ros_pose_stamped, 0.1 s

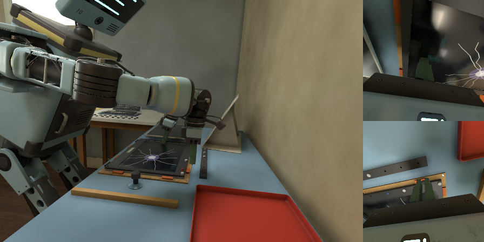R 586 -127 52, -1 0 -100, 1 -100 0, 8. L 425 132 24, -25 0 -97, 0 -100 0, 0. Base. Camera 624 -767 311, -13 97 -19, 99 14 5
right_pose: {position: {x: 0.5863, y: -0.1269, z: 0.0523}, orientation: {x: -1.000, y: -0.005, z: 0.004, w: 0.002}}
right_gripper: {position: 0.0082}
left_pose: {position: {x: 0.4250, y: 0.1321, z: 0.0242}, orientation: {x: -0.992, y: -0.002, z: 0.128, w: 0.001}}
left_gripper: {position: 0.0000}
base: {forward: 0.0000, left: 0.0000, turn_left: 0.000}

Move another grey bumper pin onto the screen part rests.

right_pose: {position: {x: 0.6208, y: -0.1208, z: 0.0442}, orientation: {x: -1.000, y: -0.005, z: 0.001, w: 0.000}}
right_gripper: {position: 0.0000}
left_pose: {position: {x: 0.4246, y: 0.1323, z: 0.0123}, orientation: {x: -0.992, y: -0.003, z: 0.130, w: 0.001}}
left_gripper: {position: 0.0002}
base: {forward: 0.0001, left: 0.0001, turn_left: 0.000}
